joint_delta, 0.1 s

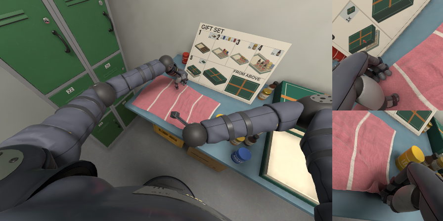R joints 80 18 -111 127 47 -108 146, 380 -73 16, 0 0 -100, 83 -56 0, 0, tips 13 43 123, 20 50 126, 4 48 125, -12 47 122, -28 49 109. L joints 63 20 -66 63 59 -53 4, 689 69 15, 1 0 -100, -82 57 -1, 38, tips 16 -21 124, 21 -74 125, 4 -73 125, -12 -74 122, -28 -76 109. Torso joints 729. Base. Head 14 55. Camera 118 18 549, 56 14 -82, 24 -97 0

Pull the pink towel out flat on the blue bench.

R501500502498502502497500t502490501i501510501m499517503r499514501l497515502 L497496498490502502495510t500504500i500494500m500495500r500497500l500497500 B500500500
